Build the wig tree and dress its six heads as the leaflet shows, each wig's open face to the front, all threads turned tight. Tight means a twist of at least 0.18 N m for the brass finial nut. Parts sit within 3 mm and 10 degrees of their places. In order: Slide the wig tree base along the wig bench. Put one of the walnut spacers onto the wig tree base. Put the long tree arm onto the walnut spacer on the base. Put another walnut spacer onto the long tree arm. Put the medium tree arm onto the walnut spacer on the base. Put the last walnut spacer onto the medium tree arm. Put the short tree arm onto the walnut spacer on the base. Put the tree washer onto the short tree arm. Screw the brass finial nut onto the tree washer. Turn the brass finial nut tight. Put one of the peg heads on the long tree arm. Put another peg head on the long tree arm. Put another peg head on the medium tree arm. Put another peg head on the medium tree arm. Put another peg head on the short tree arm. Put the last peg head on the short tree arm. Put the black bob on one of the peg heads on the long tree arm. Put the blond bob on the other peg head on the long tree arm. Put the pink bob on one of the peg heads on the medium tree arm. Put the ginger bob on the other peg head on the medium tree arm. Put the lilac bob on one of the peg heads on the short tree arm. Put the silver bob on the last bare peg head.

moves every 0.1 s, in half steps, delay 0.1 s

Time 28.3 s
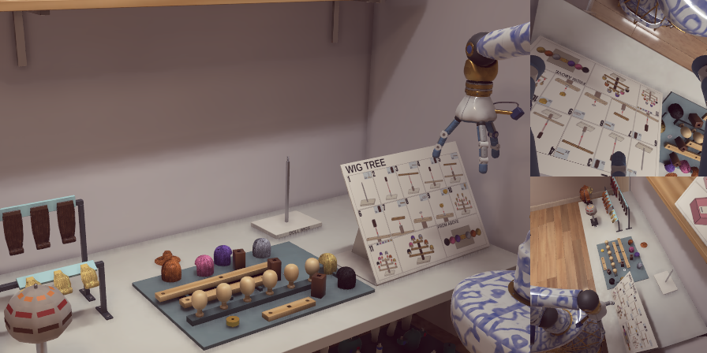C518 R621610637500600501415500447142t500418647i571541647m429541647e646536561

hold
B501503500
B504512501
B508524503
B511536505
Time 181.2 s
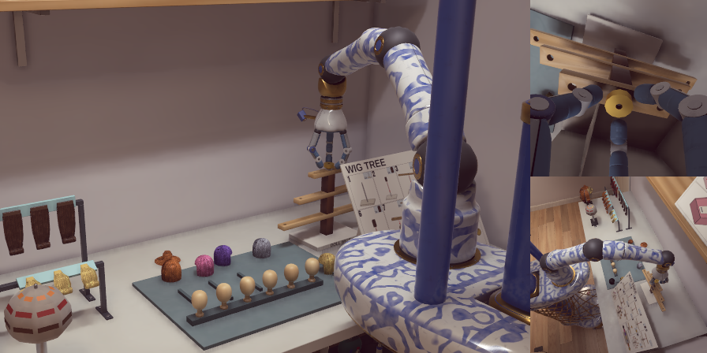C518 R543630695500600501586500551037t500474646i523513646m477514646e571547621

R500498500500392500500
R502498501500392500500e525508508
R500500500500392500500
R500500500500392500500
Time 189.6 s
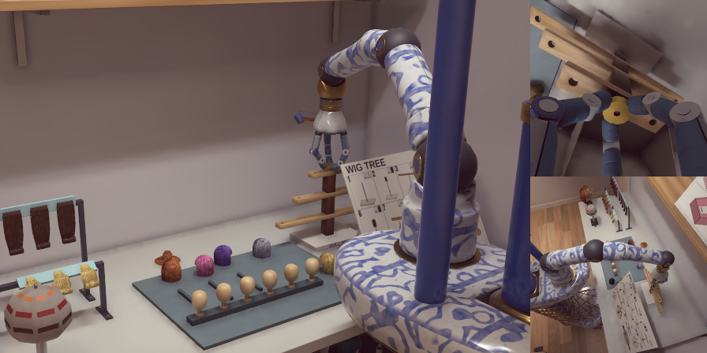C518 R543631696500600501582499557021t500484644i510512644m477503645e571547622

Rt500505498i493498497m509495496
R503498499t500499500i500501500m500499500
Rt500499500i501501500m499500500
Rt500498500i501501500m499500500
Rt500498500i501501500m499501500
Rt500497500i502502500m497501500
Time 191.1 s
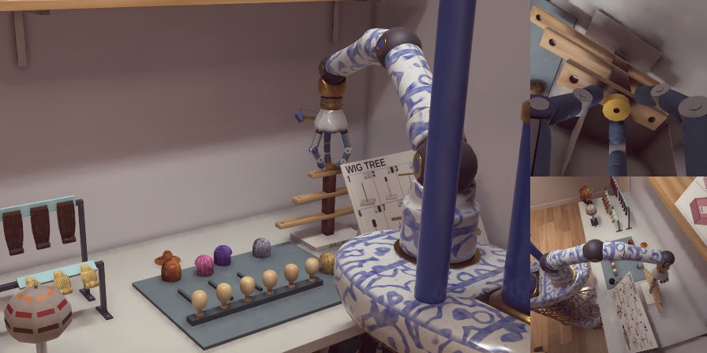C518 R543630696500600501582499557037t500473647i522514647m476513646e571547622

Ri501500500
R500498500500494500500
R500496500500468500500
R500496500500444500500
R501498498500456500500
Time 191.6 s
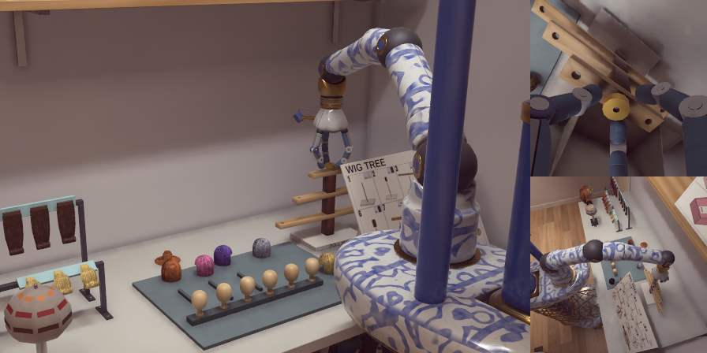C518 R543630696500600501573499569038t500473647i523514647m477513647e572547622

R501498498500482500500
hold
hold
R503504499
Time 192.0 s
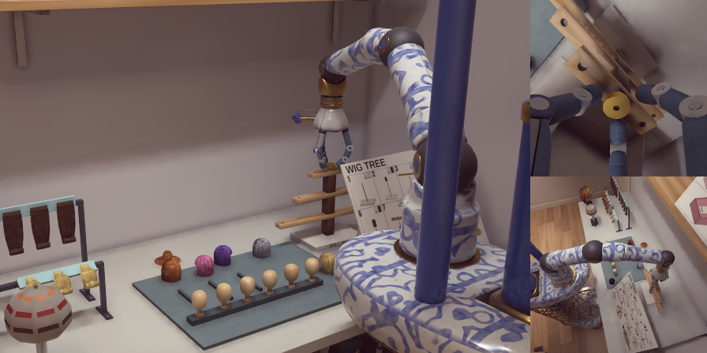C518 R543630695500600501562499578038t500473647i523514647m477513647e573547622

R504506495t500503500i498498500m502499500
R504504495t500508500i493495500m507496500
Rt500503499i497498499m503499499
Rt500511496i486492494m514492494
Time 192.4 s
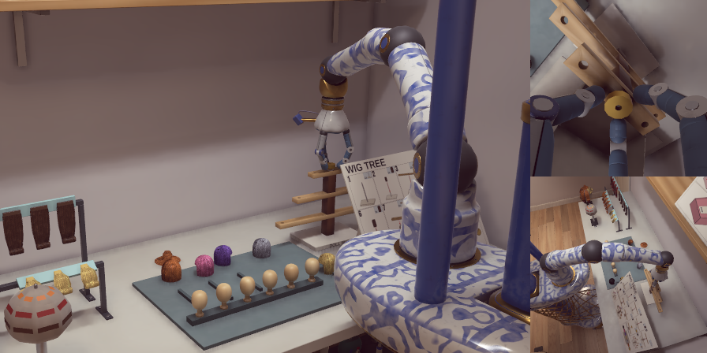C518 R544630695500600501562499578033t500476647i521512647m478512647e573546621

Rt500503500i497498500m503499500
Rt500500501i502501501m498501501
Rt500506497i490495495m510494495
Rt500517491i477487486m523487486
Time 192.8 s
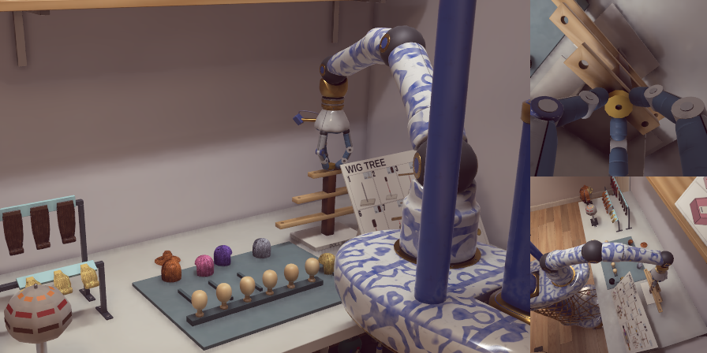C518 R544630695500600501562499578026t500480646i518510646m481511646e573546621

Rt500523486i470483478m530483478
Rm529484479
Ri473484480m527484480
Rt500521488m526483481
Rt500519490i475485483m524484483
Rt500514493i481488488m518487488
Rt500515492i480487487m519486487
Rt500518490i477486484m522485484
R498496499t500514493i481489488m518488489
hold
Rt500516492i480488487m520487487
Rt500518490i477486484m523485484
Rt500521488i474484481m526483481
R498500499500504500500t500522488i473484480m527483480
R498502499500512500500
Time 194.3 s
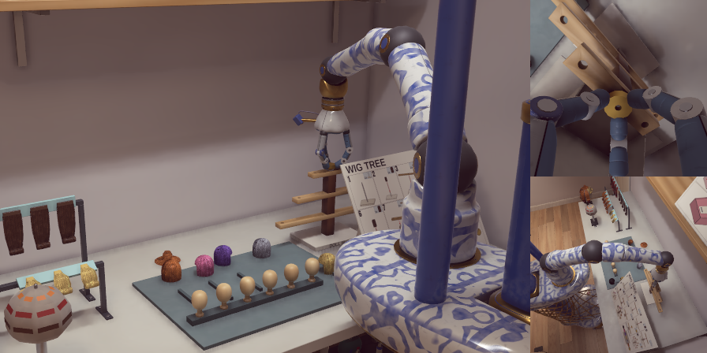C518 R544631695500600501562499578021t500482645i515509645m484510645e573546622

R498504499500520500500
R498504499500522500500
R498504499500516500500
R497504501500508500500m525481481
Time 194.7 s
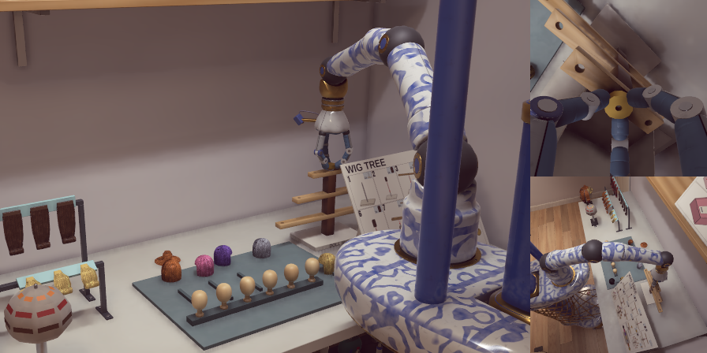C518 R544631695500600501571499570021t500482645i516508645m485511645e572546621

hold
hold
R497504501500514500500i471487480m525481481
R497504501500526500500
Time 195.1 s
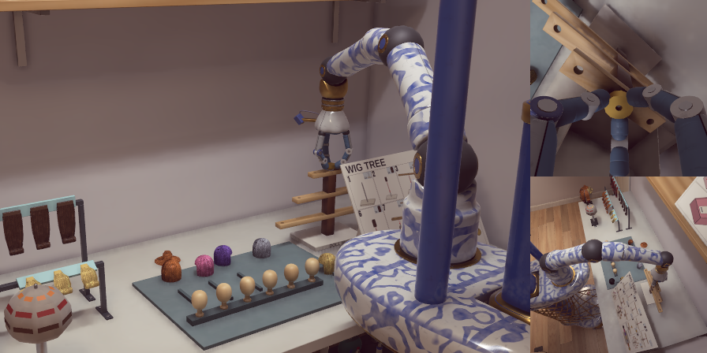C518 R544631695500600501573499568021t500482645i517507645m485510644e572546621

R497504501500520500500
hold
hold
R499502502498514499500t500521488i469488480m525484482
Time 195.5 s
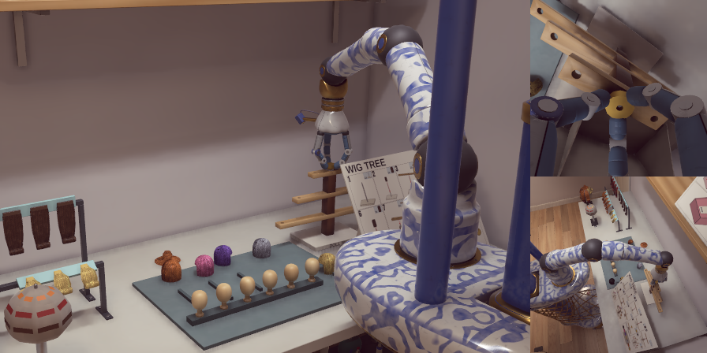C518 R544631694500600501580499559020t500482645i517507645m485508644e572546621

R499502502498524499500
R499504504500520500500
Ri468490480m524483482
R499502502
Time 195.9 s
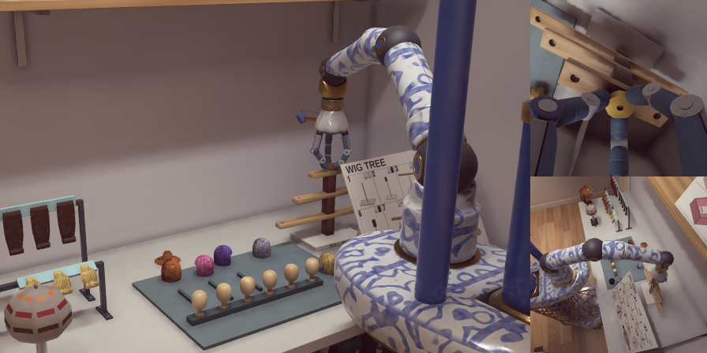C518 R544631694500600501586500551020t500482645i518506645m485509644e571546621

hold
R499504502500504500500i467491479m524481481
R499504502500514500500
R501502503500524500500e504504501
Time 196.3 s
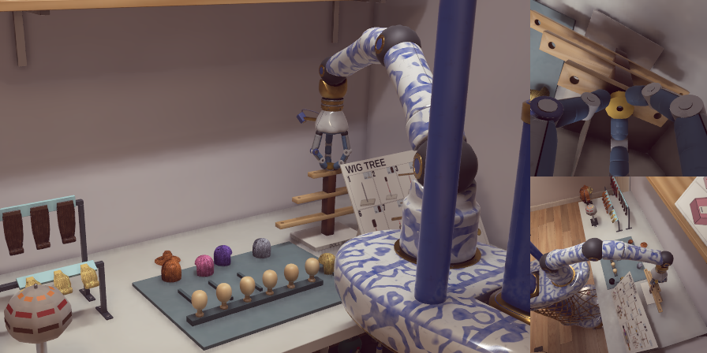C518 R544631695500600501588499548020t500483645i517506645m485510645e571546621

R502502501500518500500i468493480
hold
Ri469495481m525479480
hold
hold
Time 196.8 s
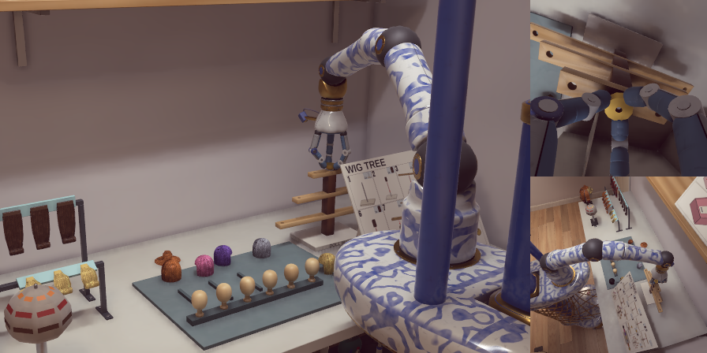C518 R544631695500600501592499540020t500483644i516505644m484511645e571546621

R501500498i468496481m525478480
R501498498t500515492i475494486m520483486
Rt500505498i491499497m507493497
Rt500499500i501500500m500500501
R503498499t500499500i501501500m499500500
Rt500499499m498500499
Rt500498499i500502499m498501499
Rt500497500i501502500m497501500
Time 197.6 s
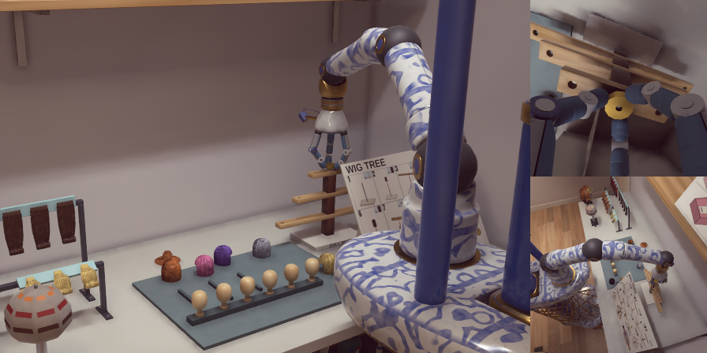C518 R544631695500600501592499539025t500480645i519505645m483512645e571546621

Ri501503499
R500498500t500499500i501502500m499501500
R500496500i501501500
R498494499t500499500i502502501m499500500
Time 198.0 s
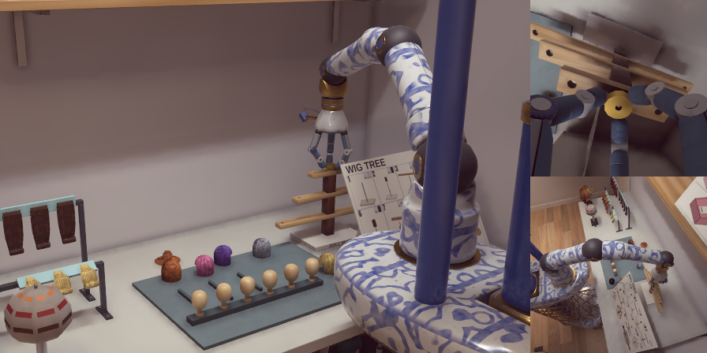C518 R544631695500600501592499539029t500478645i520508644m480513645e571546621

Rt500497501i502504501m498500501
R500498500t500496502i502504502m497500502
Ri502504501m497501501
Rt500498501
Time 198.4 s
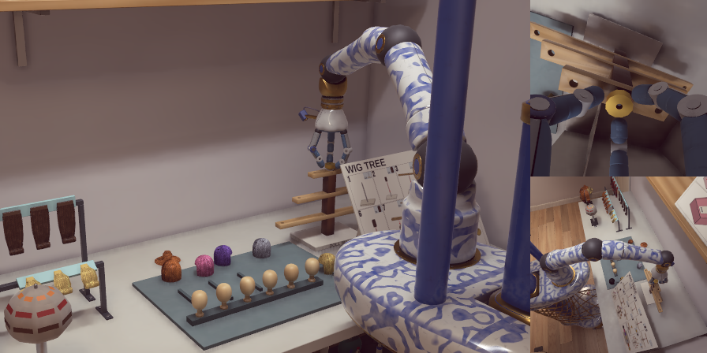C518 R544630695500600501592499539033t500476645i522511645m479513646e571545621

hold
Rt500499500
R500500500
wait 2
R500478500
R506456502500504500500t500502500i499500500m502499500
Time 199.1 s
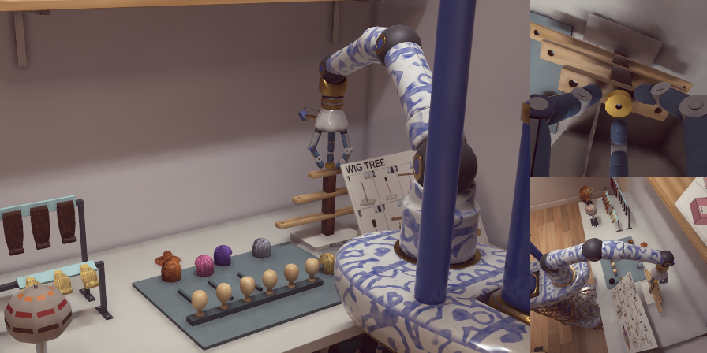C518 R544630695500600501592499539038t500473646i523513646m477514646e571546621

R528444504500520500500t500508500i494497500m506496500
R552450509500536500500t500511500i491495500m509494500
R563478514499550502500t500510500i491495500m509494500
R567508515499560502500t500506498i493496497m508495497
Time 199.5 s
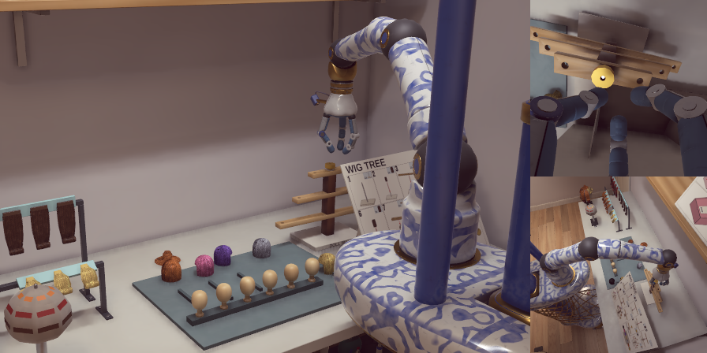C518 R551619696500600502598500522023t500482646i517510646m483510647e573542619

R565530514498564499500t500501500i499500500m501500500
R560538510498564499500t500502499i498499499m503499499
R558544510500564500500t500511495i487493493m513493493
R558548512501562498500t500500501i501500501m500500501
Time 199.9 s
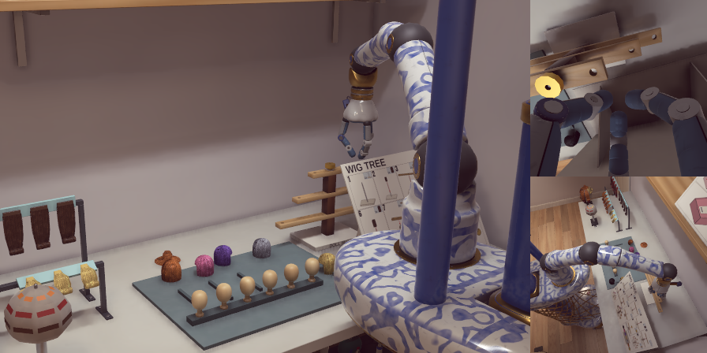C518 R563624699500600500598500480015t500485646i514508645m487508646e577544621

R556554511501562498500t500501500i498499500m502499499
R552562509500562500500t500507497i491495496m509495495
R548578510502558501500t500499501i501501501m499500501e518536520
R542592508503552499500t500496502i504502503m495503503e519542522
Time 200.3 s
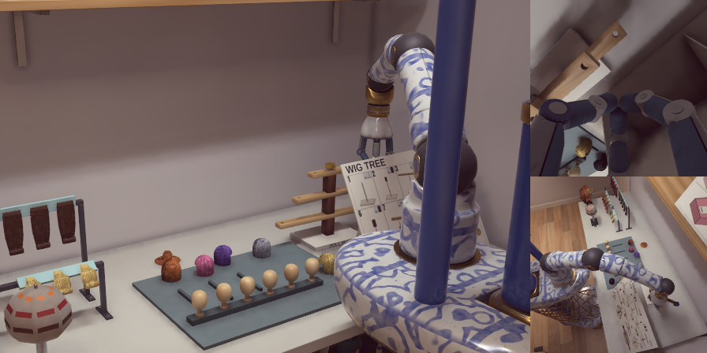C518 R576638701500600500575500434000t500492644i507504643m494504643e580550624

R526598504501536498500t500494503e508548523
R513590501500522500500
R504572500500514500500m498501501
R502550501502508501500
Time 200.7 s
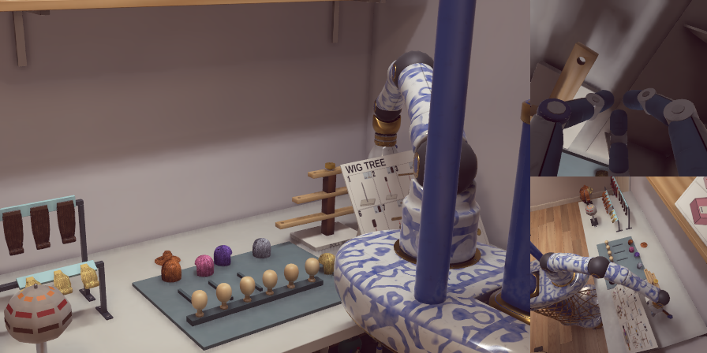C518 R581658703500600500557500418012t500486647i512507646m488507646e582560629

R502526501503504499500
hold
R500498500500500500500
hold
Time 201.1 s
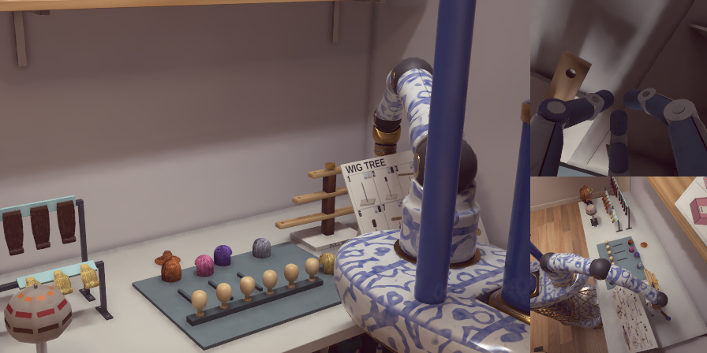C518 R582663703500600501554501416013t500486647i512507647m488507646e582564630

hold
R493506506
R489514511500498500500
R491514512
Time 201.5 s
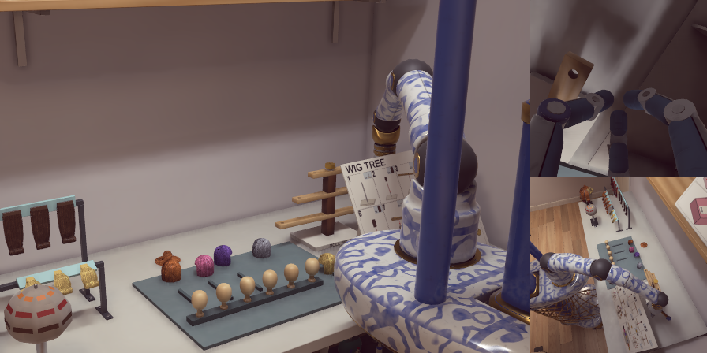C518 R581664704500600501554501416013t500486647i512507647m488507646e582565630

R495508509
R496502505
R497500503
R497500503
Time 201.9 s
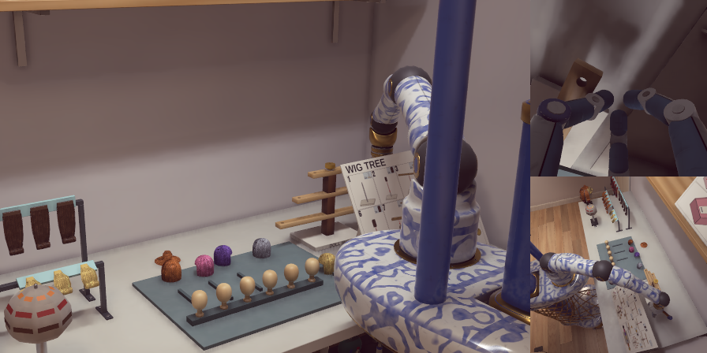C518 R580666705500600501555501416013t500486647i512507647m488507646e581569631

hold
R499500502
R499498502
R499498504
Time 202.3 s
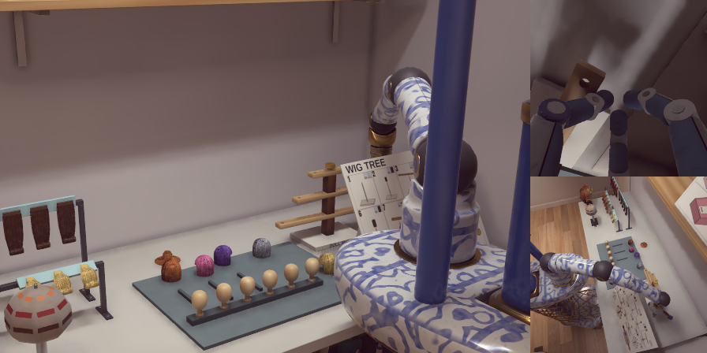C518 R579666706500600501555501416013t500486647i512507647m488507646e581569631

hold
R499500502
R499500502
R497500501
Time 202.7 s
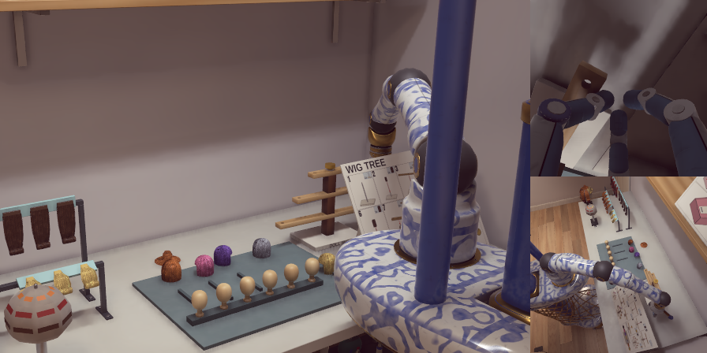C518 R579665706500600501555501416012t500486646i512507647m488507646e580570632

R497500501
Rt500498500
hold
Rt500497501
hold
R499500502
hold
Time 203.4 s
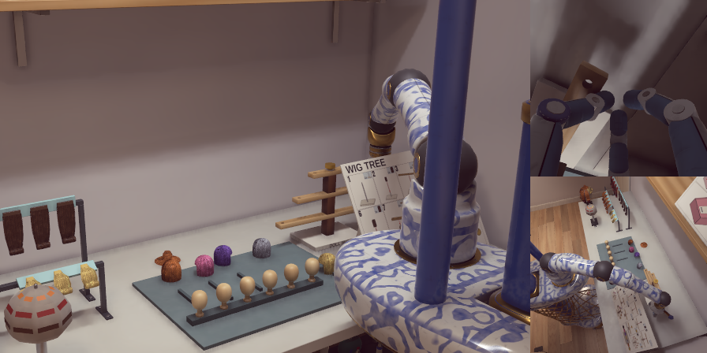C518 R579665706500600501555501416012t500487646i512507647m488507646e580570632

R499500504t500497502
Rt500496502
R499502504
R497502503t500495502
